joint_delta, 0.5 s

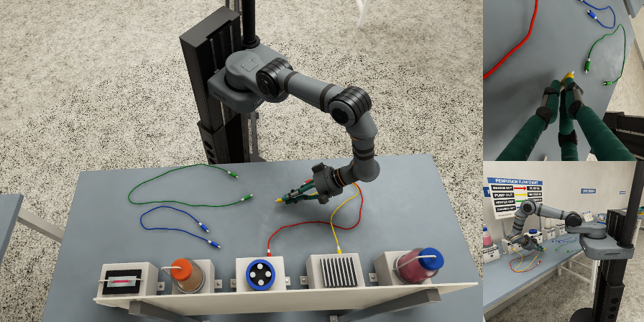R joints 4 0 66 92 -64 79 -139, 451 -214 52, -54 -57 -62, -31 -55 78, 10. Torso joints 935. Base. Camera 668 -635 1122, -37 35 -86, 74 67 -5

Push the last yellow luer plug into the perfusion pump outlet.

R517467476638353437505490
